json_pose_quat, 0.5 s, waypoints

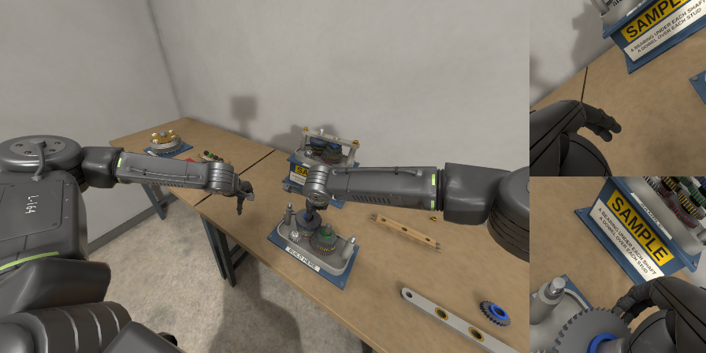R 541 45 122, -15 1 -99, 99 -8 -15, 49, tips 12 8 104, 20 70 105, 5 70 105, -8 35 47, -18 34 43. L 497 262 130, 0 0 -100, -100 -9 0, 75, tips 13 4 104, 20 -83 105, 5 -83 105, -8 -34 55, -17 -33 50. Base. Camera 135 36 576, 72 30 -62, 39 -92 0
{"right": {"position": [0.541, 0.045, 0.122], "rotation": [0.055, -0.734, -0.675, 0.051], "gripper": 0.049, "thumb": [0.012, 0.008, 0.104], "index": [0.020, 0.070, 0.105], "middle": [0.005, 0.070, 0.105], "ring": [-0.008, 0.035, 0.047], "little": [-0.018, 0.034, 0.043]}, "left": {"position": [0.497, 0.262, 0.130], "rotation": [0.001, 0.738, -0.674, 0.001], "gripper": 0.075, "thumb": [0.013, 0.004, 0.104], "index": [0.020, -0.083, 0.105], "middle": [0.005, -0.083, 0.105], "ring": [-0.008, -0.034, 0.055], "little": [-0.017, -0.033, 0.050]}, "base": [0.000, 0.000, 0.000]}

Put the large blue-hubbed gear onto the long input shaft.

{"right": {"position": [0.541, 0.045, 0.114], "rotation": [0.052, -0.731, -0.679, 0.051], "gripper": 0.036, "thumb": [0.013, 0.011, 0.104], "index": [0.019, 0.069, 0.105], "middle": [0.005, 0.069, 0.105], "little": [-0.018, 0.035, 0.042]}, "left": {"position": [0.496, 0.262, 0.131], "rotation": [0.002, 0.742, -0.671, 0.000], "thumb": [0.012, 0.004, 0.105], "little": [-0.018, -0.033, 0.049]}}
